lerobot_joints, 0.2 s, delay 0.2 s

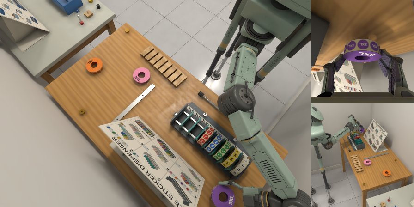R joints -14 108 -109 66 -104 103 -59, 798 332 61, 49 -49 -72, 73 69 2, 89. Torso joints 582. Base. Camera 900 89 904, -22 -26 -94, -70 72 -3
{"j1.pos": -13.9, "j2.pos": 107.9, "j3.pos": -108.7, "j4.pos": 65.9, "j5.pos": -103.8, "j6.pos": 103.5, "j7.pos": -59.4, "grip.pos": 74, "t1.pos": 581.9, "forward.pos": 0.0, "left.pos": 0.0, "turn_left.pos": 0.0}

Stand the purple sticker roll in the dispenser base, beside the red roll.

{"j1.pos": -1.1, "j2.pos": 114.9, "j3.pos": -97.5, "j4.pos": 74.9, "j5.pos": -95.3, "j6.pos": 104.2, "j7.pos": -45.4, "grip.pos": 66, "t1.pos": 581.8, "forward.pos": 0.0, "left.pos": -0.1, "turn_left.pos": 0.0}
